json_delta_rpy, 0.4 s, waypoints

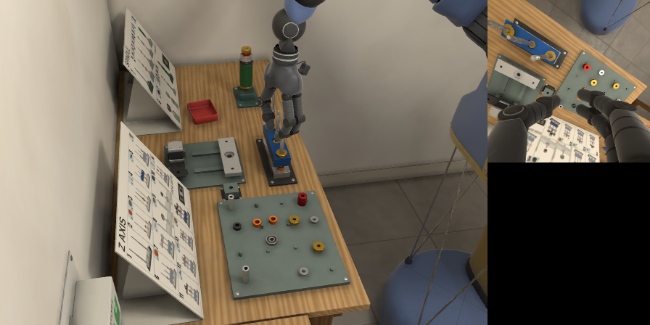R 712 -71 228, 8 10 -99, -46 88 5, 28, tips 0 -26 177, 15 24 178, -15 24 178. Base. Camera 961 933 976, -12 -76 -64, -99 16 0

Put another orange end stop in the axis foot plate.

{"arm": {"position": {"x": 20.9, "y": 83.8, "z": -127.0}, "rotation": {"roll": -4.2, "pitch": 3.8, "yaw": -8.3}, "grip": 0.19, "thumb": {"thumb_x": 0.0, "thumb_y": -0.4, "thumb_z": -0.3}, "index": {"index_x": 0.0, "index_y": 0.4, "index_z": 0.1}, "middle": {"middle_x": 0.0, "middle_y": 0.4, "middle_z": 0.1}}}
